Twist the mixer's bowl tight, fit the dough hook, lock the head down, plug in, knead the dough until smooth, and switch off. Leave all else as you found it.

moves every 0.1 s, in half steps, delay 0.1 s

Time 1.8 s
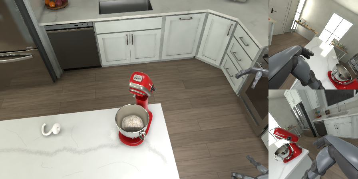C549 R669736473428553455449505586096t517487622i529606624m506607625r482607621e748796477 L617731336442543569575493566096t517513622i529394624m506393625r482393621e678769253

hold
R500496500 L500496500
R500488500e500490500 L500488500e500490500
R500478500e500478500 L500478500e500478500
R500468500e501468498 L501468498e501468498
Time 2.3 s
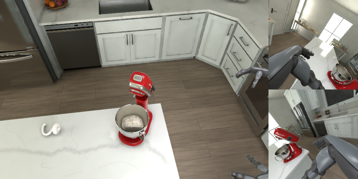C549 R669734473428553455449505586096t517487622i529606624m506607625r482607621e748795477 L616729336442543569575493566096t517513622i529394624m506393625r482393621e678768253

R503460499e500460500 L501460498e500460500
R501450498e497452501 L500450500e499454502
R500448500e497450501 L500448500e498452503
R500450500e497452501 L500452500e499454502
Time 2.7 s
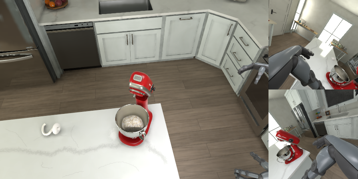C549 R669725473428553455449505586096t517487622i529606624m506607625r482607621e747787477 L617719336442543569575494566096t517513622i529394624m506393625r482393621e678760253

R500456500e500456500 L500456500e500456500
R500458500e500458500 L500458500e501456498
R500454500e500454500 L501454498e500454500
R501454498e500454500 L501454498e500454500
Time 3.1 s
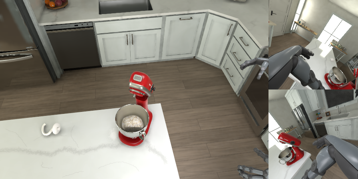C549 R669715473428553455449505586096t517487622i529606624m506607625r482607621e747777477 L616710336442543569575493566096t517513622i529394624m506393625r482393621e678750253

R501454498e500456500 L500456500e500456500
R500456500e500456500 L500458500e500456500
R500456500e500456500 L500456500e500456500
R500458500e503458499 L500456500e500456500
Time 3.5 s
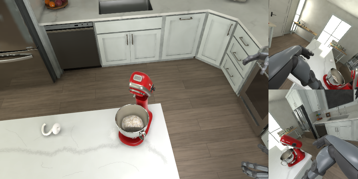C549 R669705473428553455449505586096t517487622i529606624m506607625r482607621e747767477 L617700336442543569575493566096t517513622i529394624m506393625r482393621e678740253

R500456500e500456500 L500456500e500456500
R500454500e500456500 L500456500e500456500
R501456498e500456500 L500456500e500456500
R501458498e500458500 L500456500e500458500
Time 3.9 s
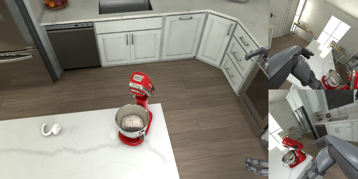C549 R669695473428553455449505586096t517487622i529606624m506607625r482607621e747757477 L616690336442543569575493566096t517513622i529394624m506393625r482393621e678730253

R500460500e500460500 L501460498e500460500
R500460500e500460500 L501462498e501460498
R500466500e503464499 L500466500e502462497
R500474500e505472499 L500474500e500468496
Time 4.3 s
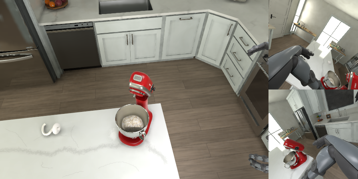C549 R669687473428553455449505586096t517487622i529606624m506607625r482607621e747748477 L617682336442543569575493566096t517513622i529394624m506393625r482393621e678721253

R500486500 L500486500e499484497
Le501494498
hold
L500496500
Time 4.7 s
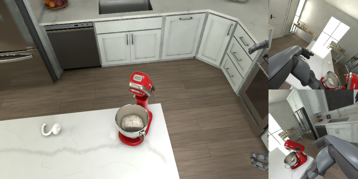C549 R669685473428553455449505586096t517487622i529606624m506607625r482607621e748745477 L617679336442543569575493566096t517513622i529394624m506393625r482393621e678717253

hold
hold
R493510519498506499500t500504501i500496501m500495500r500495500 L495520509497506498500t500496501i500504501m500505500r500505500
R485524542496514500500t500510502i499490501m500489500r501490500 L486544520493512496500t500490502i499510501m500511500r501511500
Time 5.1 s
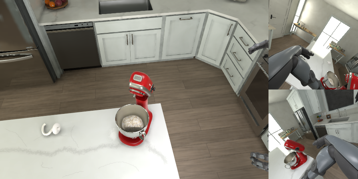C549 R669685473428553455449505586096t517487622i529606624m506607625r482607621e748745477 L617679336443543570575494566096t517513622i529394624m506393625r482393621e678717253

R478540559496518500500t500510501i499489501m500488500r501488500 L479566529489516496500t500490501i499511501m500512500r501512500
R473550567494522499500t500512501i499488500m500488500r501489500 L478576534489520496500t500488501i499512500m500512500r501512500
R474560573494524499500t500512500i499489500m500488500r501488500 L482586536489524496500t500489500i499511500m500512500r501512500
R478568575497526498500t500511500i499488500m500488500r501488500e529528489 L486590536490526494500t500489500i499512500m500512500r501512500e498542492
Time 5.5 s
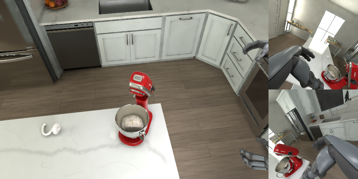C549 R664694487423552463462509592076t517500624i528592625m506593625r483593621e750749476 L613694343454551573583496556075t517500624i528408625m506408625r483408621e677723252

R480574571498524496500t500511500i499488500m500488500r501488500e533526487 L492590534490526494500t500490500i500505500m500505500r500505500e502538492
R482578568499524495500t500511500i499488500m500488500r501488500 L497590533490524497500t500496500i500505500m500505500r500505500
R484582564500524496500t500510500i500495500m500493500r501494500 L500588532494524499500t500497500m500503500
R484588560501522494500t500508500i500495500m500495500r500495500 L503586532497526498500t500497500m500502500
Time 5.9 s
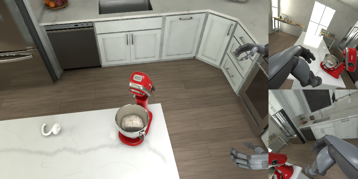C549 R660710503419554477480511597047t517514624i526577625m506578625r485578621e756755474 L612714350470558576592496539056t517490624i527417625m506417625r484417621e677732251

R485592554502520492500t500502500i500496500r500497500 L506584529497526498500t501484498i499509499m500505499
R486594548502520492500t501517496i499486497m500493498r500497500e525518484 L512580528497524501500t499500500i500501500m500501500e511542488
R489596540504518493500t500502500i500499500m500498500e525518484 L516576525501522503500t499502500i500499500e514542487
R490600533507516492500t501513497i500494499m500495499e522520485 L519574523502522504500e519544488
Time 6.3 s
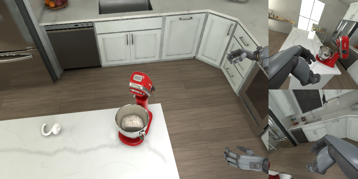C549 R657731514420558490495510599028t517525623i525568624m506572624r485574621e761760471 L614732357484559579598497522045t517483623i526422625m506420624r484419621e678743249

R488604525508514491500t499493501i501506501m500502501e518520485 L521572519504522505500
R487604515509512489500e515518486 L521566516506518506500t500501500
R485606505509510489500e513520485 L522564515506516506500
R484606495509506489500t500497501e508522486 L524560511508514507500
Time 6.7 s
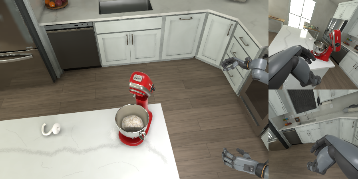C549 R654753520424565501505504600034t517522623i526572624m506573624r485574621e765764467 L619748361494556583600500507051t516487624i527420625m506419625r484419621e682752247

R484606484510504490500e506524485 L524554507509512508500
R481604473510502490500e504526486 L524552502510510510500
R478598462510498490500e501524487 L521546496511506513500
R475592451511494493500e498526487 L518544492510502510500
